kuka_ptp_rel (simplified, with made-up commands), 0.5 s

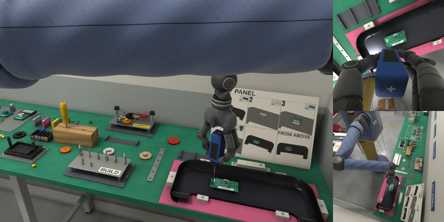R joints 113 77 -128 109 -75 -2 -130, 590 -615 162, -1 -2 -100, -33 -94 2, 36, tips 0 -28 176, 15 30 178, -15 30 178. Torso joints 801. Base. Camera -143 -681 680, 84 29 -45, 33 -94 2

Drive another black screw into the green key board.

PTP_REL {A1 -0.32, A2 -0.07, A3 -0.05, A4 -0.15, A5 0.33, A6 -0.10, A7 -0.08}
GRIP(20.7)
